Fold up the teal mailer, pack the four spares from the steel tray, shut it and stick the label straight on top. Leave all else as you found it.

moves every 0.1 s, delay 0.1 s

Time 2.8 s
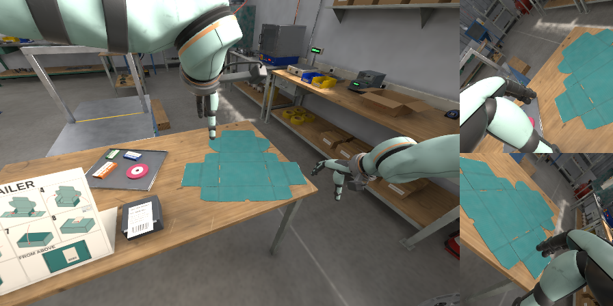C540 R572599331500600500473500596081t513490603i518589604m503590605e609508260 L487550332500600500527500404080t513510603i518411604m503411605e433496266 E484535

B539450458
B537453460
B534457464
B530463469
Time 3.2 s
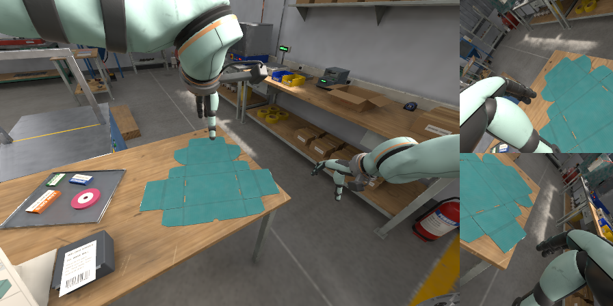C540 R571599330500600500473500596081t513490603i518589604m503590605e608507259 L487550332500600500527500404080t513510603i518411604m503411605e431495265 E484535

B525470475
B518478481
B511486488
L497497495 B505494495
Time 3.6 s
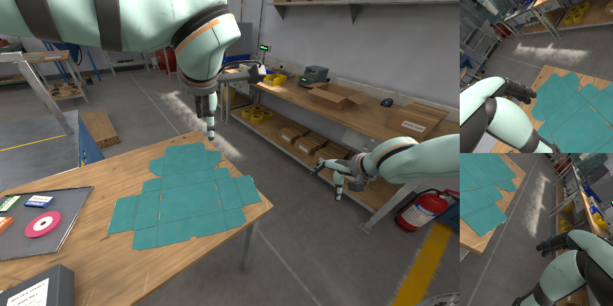C540 R571599330500600500473500596081t513490603i518589604m503590605e607507258 L486550331500600499527500404080t513510603i518411604m503411605e430495264 E484535

hold
hold
hold
hold
